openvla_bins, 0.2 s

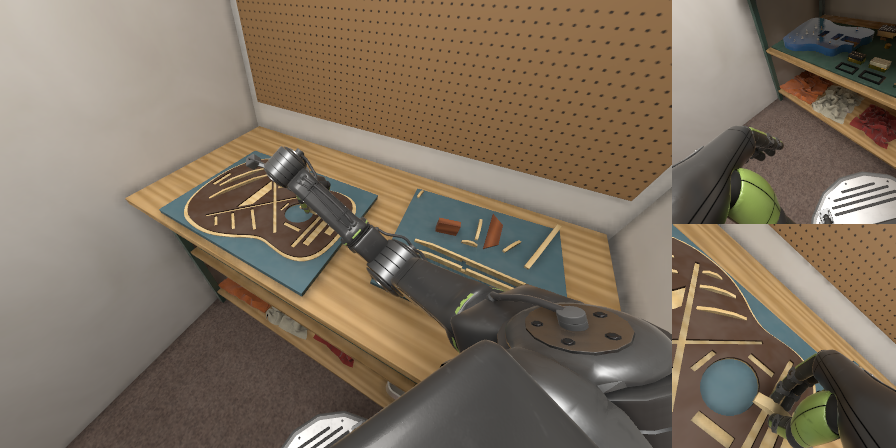R -75 -51 712, -2 69 72, 42 -65 63, 8, tips 15 34 125, 23 58 126, 6 56 126, -10 42 58, -22 41 52. L -254 516 420, 37 57 74, 59 47 -66, 96, tips 15 12 123, 21 -106 124, 4 -106 125, -13 -107 122, -28 -104 102. Base. Head -29 46. Camera 1434, 0 -70 -72

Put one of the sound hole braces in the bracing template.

101 139 134 129 130 130 0 128 128 128 128 128 128 128 128 128 128 128 128 128 128 128 128 128 128 128 128 128 255 128 128 128 128 128 128 128 128 128 128 128 128 128 128 128 128 128 128 128 128
